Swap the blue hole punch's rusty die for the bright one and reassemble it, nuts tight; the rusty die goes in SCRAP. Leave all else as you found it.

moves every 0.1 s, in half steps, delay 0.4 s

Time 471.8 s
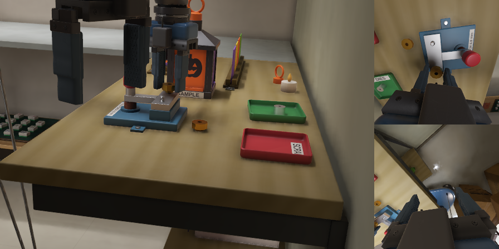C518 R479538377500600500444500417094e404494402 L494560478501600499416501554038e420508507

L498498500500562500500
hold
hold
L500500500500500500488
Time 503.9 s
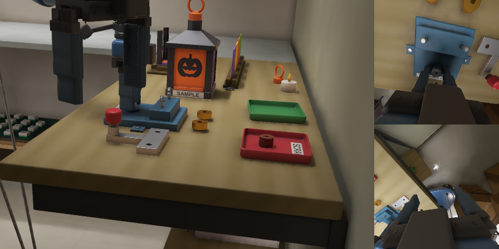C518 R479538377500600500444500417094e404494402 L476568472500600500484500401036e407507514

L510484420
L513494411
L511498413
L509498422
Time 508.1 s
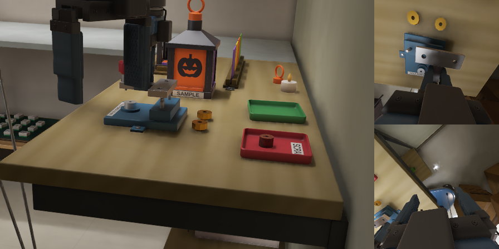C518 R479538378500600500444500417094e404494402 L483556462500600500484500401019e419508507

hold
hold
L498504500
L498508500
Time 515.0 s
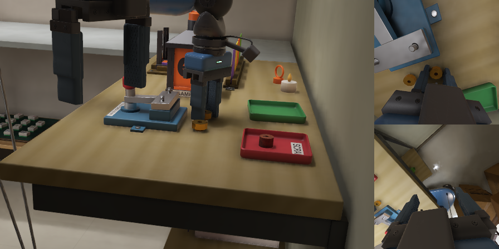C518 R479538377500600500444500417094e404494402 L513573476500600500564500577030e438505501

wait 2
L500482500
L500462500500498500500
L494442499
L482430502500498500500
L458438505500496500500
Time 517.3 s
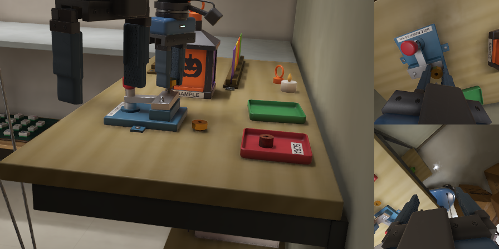C518 R479538377500600500444500417094e404494402 L494558478500600500561500580029e420508506

L500504500
L500508500500506500500
L500506500500544500500
L500502500500586500500
L500502500500604500500
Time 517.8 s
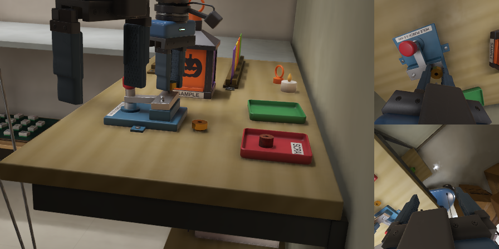C518 R479538377500600500444500417094e404494402 L494559478500600500561500579029e420508506

L500502500500606500500
L500502500500606500500
L500502500500608500500
L500502500500608500500
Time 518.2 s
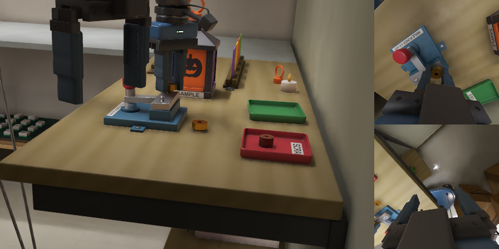C518 R479538377500600500444500417094e404494402 L494560478500600500583500555029e420507506

L500502500500606500500
L500502500498606500500
L500502500498608500500
L500502500500608500500
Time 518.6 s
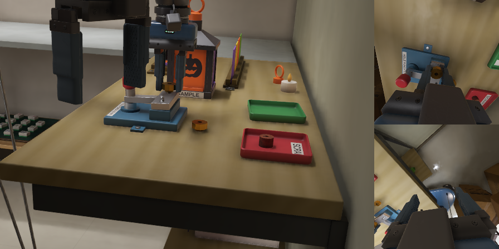C518 R479538377500600500444500417094e404494402 L494560478500600500597500477029e420508506

L500502500500606498500
L500502500498606500500
L500502500498606500500
L500502500498608500500
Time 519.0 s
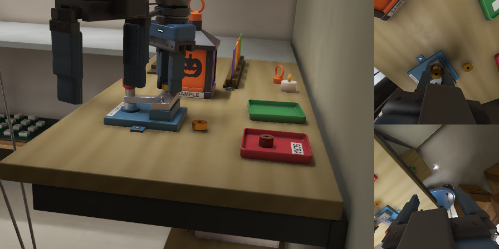C518 R479538377500600500444500417094e404494402 L494560478500600500550500413029e420508506

L500502500500608500500
L500502500498606500500
L500502500498606500500
L500502500500606500500
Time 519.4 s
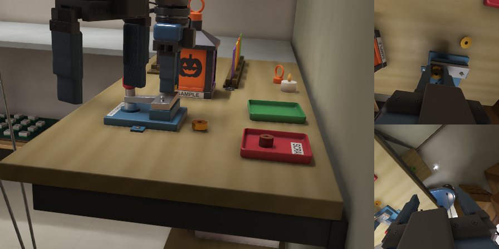C518 R479538377500600500444500417094e404494402 L494560478500600500471500404029e420508506

L500502500500606500500
L500502500500606500500
L500502500500606500500
L500502500500606500500
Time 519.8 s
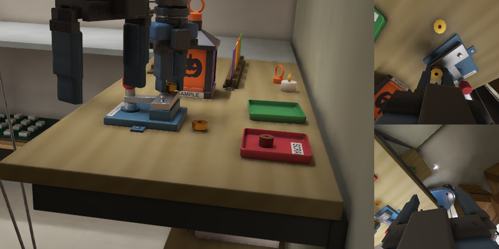C518 R479538377500600500444500417094e404494402 L494560478500600500410500456029e420508507

L500502500500606500500
L500502500500606500500
L500502500500606500500
L500502500500606500500
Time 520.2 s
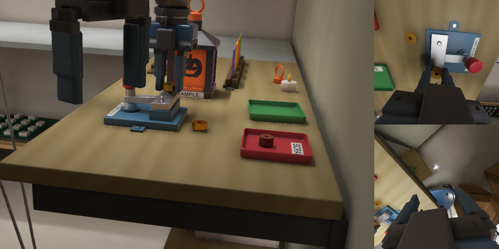C518 R479538377500600500444500417094e404494402 L494560478500600500407500536029e420508507

L500502500500600500510
L500502500500562500509
hold
L500502500500502500500
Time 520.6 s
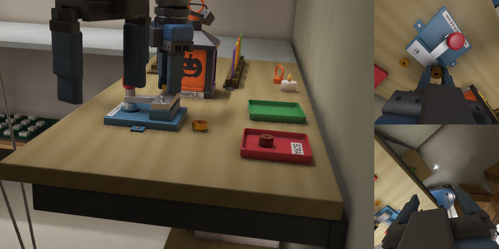C518 R479538377500600500444500417094e404494402 L495560478500600500462500593029e420508506

L500500500500492500500
L500500500500454500500
L500500500500414500500
L500498500500398500500
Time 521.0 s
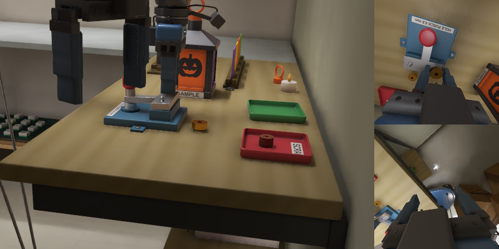C518 R479538377500600500444500417094e404494402 L494561478500600500509500600038e420508506

L500498500500394500500
L500498500500394500500
L500500500500394500500
L500500500500394500500
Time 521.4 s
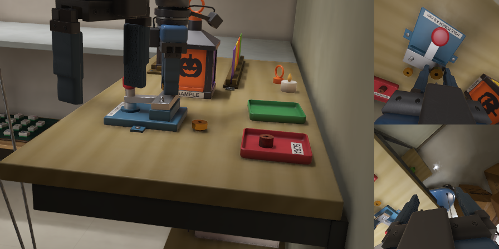C518 R479538377500600500444500417094e404494402 L495561478500600500475500597038e420508506

L498500500500394500500
L498498500500394500500
L500498500500394500500
L500500500500394502500
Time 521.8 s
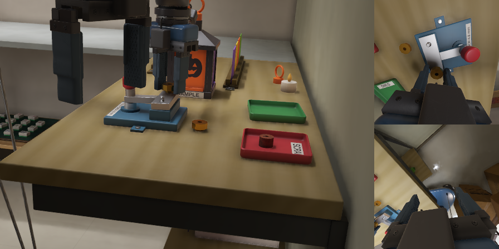C518 R479538377500600500444500417094e404494402 L495561478500600500412500548038e420508506

L500500500500394502500
L500500500500394500500
L500500500500392500500
L500498500500394500500
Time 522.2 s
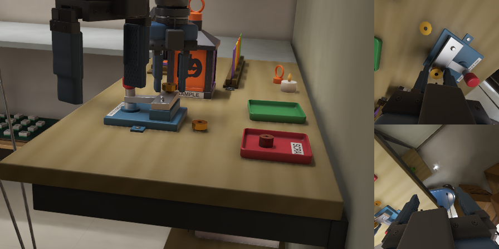C518 R479538377500600500444500417094e404494402 L495560478500600500405500469038e420508507

L500498500500394500500
L500500500500394500500
L500500500500394500500
L500500500500394500500
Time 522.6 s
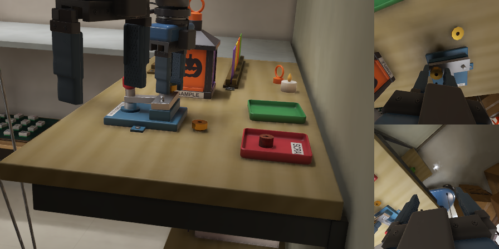C518 R479538377500600500444500417094e404494402 L495561478500600500458500409038e420508506

L500498500500394500500
L498498500500394500500
L500500500500394500500
L500500500500394500500
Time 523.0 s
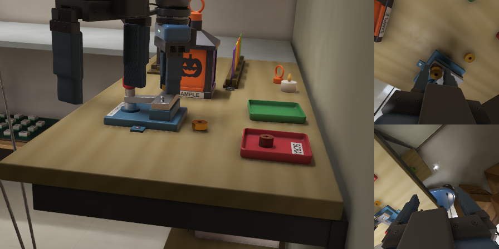C518 R479538377500600500444500417094e404494402 L495561478500600500537500407038e420508506

L500498500500394500500
L500498500500394500500
L500500500500394500500
L500500500500394500500
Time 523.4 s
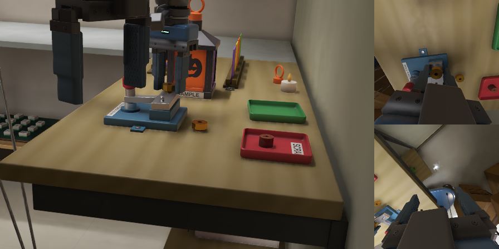C518 R479538377500600500444500417094e404494402 L495560478500600500593500464038e420508506

L498500500500402500500
L498500500500440500500
L500500500500478500500
hold
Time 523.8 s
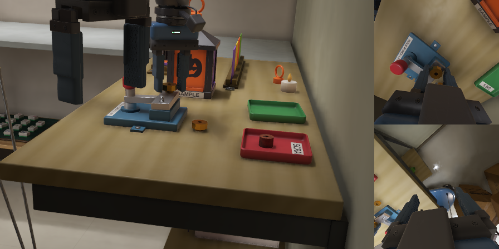C518 R479538377500600500444500417094e404494402 L495560478500600500590500543038e420508506

L500498500500500500488
hold
hold
hold
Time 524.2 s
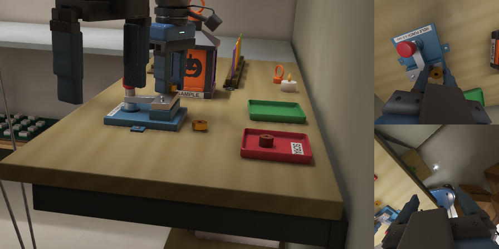C518 R479538377500600500444500417094e404494402 L495560478500600500560500580038e420508507

hold
hold
L500500500500548500496
L500500500500594500500
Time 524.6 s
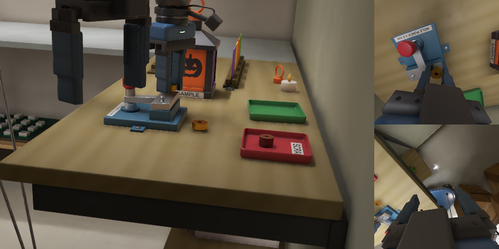C518 R479538377500600500444500417094e404494402 L495560478500600500560500580029e420508506

L500500500500606500500
L500500500500608500500
L500500500500610500500
L500500500500610500500
L500500500500608500500
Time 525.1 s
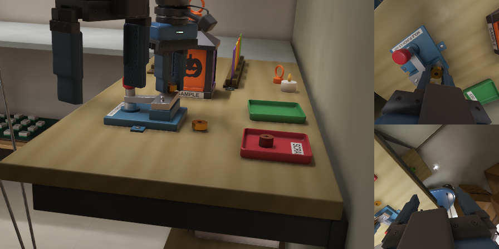C518 R479538377500600500444500417094e404494402 L495560478500600500584500554029e420508506

L500500500500608500500
L500500500500608500500
L502500500500608500500
L502500500500610500500
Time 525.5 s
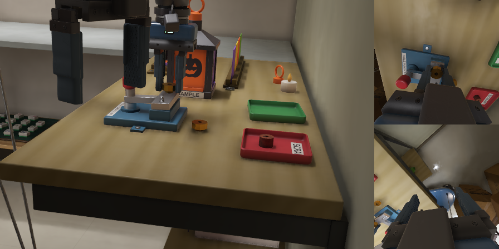C518 R479538377500600500444500417094e404494402 L494560478500600500596500473029e420508506

L502500500498610500500
L502500500500608500500
L502500500500608500500
L502500500498610500500
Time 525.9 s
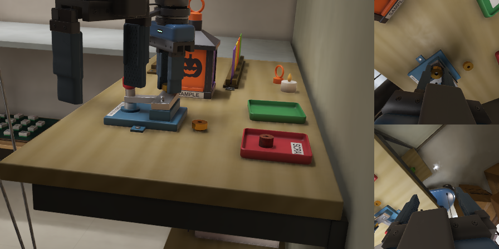C518 R479538377500600500444500417094e404494402 L494560478500600500546500411029e420508506

L502500500500608500500
L502500498500608500500
L502500498498608500500
L502500498498610500500
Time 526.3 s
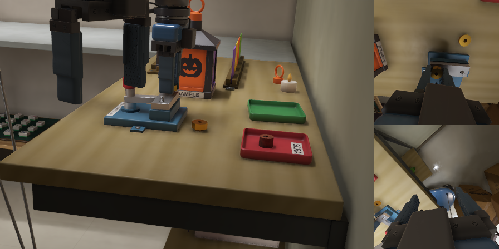C518 R479538378500600500444500417094e404494402 L494560478500600500464500407029e420508506

L502500498498610500500
L500500498500608500500
L500500498500608500500
L500500498498610500500
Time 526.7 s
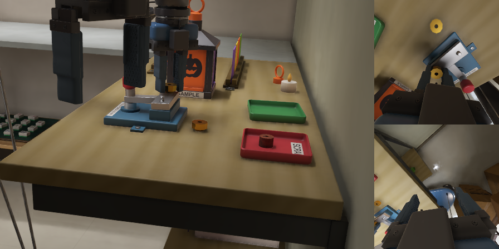C518 R479538378500600500444500417094e404494402 L494560478500600500407500464029e420508506

L500500498498610500500
L500500498500608500500
L500500498500600500510
L500500498500562500508
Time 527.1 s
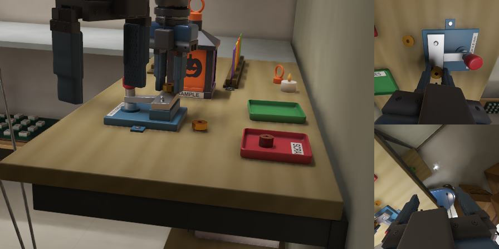C518 R479538378500600500444500417094e404494402 L495561478500600500411500545029e420508507

L500500498500522500500
hold
L500500500500492500500
L500500502500452500500
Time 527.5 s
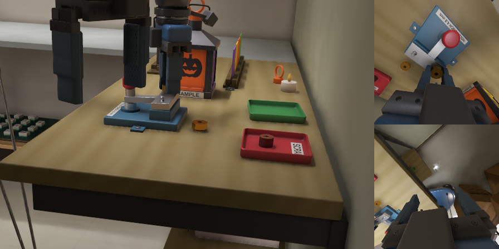C518 R479538378500600500444500417094e404494402 L495561478500600500472500596029e420508507

L500500502500412500500
L498500500500394500500
L498498500500392500500
L500498500500392500500
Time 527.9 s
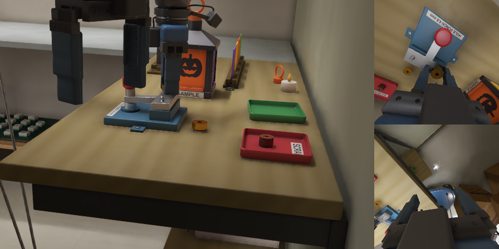C518 R479538377500600500444500417094e404494402 L495561477500600500479500598037e420508506

L500500500500390500500
L500500500500390500500
L500500500500392500500
L500500500500392500500
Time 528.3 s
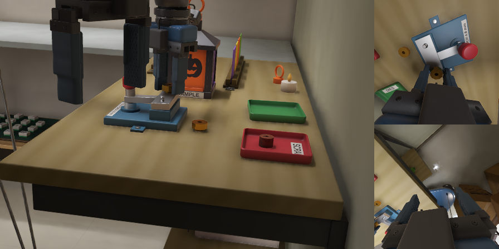C518 R479538377500600500444500417094e404494402 L494561478500600500418500558037e420508507

L500500500500392500500
L500498500500392500500
L500498500500392500500
L500500500500390500500
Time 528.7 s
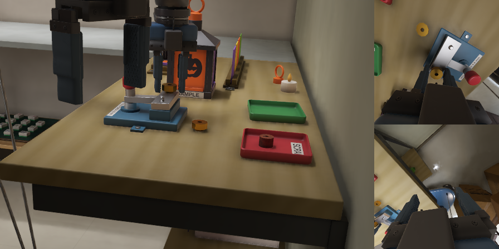C518 R479538377500600500444500417094e404494402 L495561478500600500403500477037e420508506

L500500500500390500500
L500500500500392500500
L500500500500392500500
L498498500500392500500
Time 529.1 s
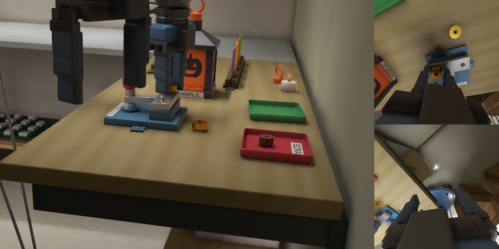C518 R479538377500600500444500417094e404494402 L495561478500600500451500413037e420508506

L498498500500392500500
L500500500500390500500
L500500500500390500500
L500500500500392498500
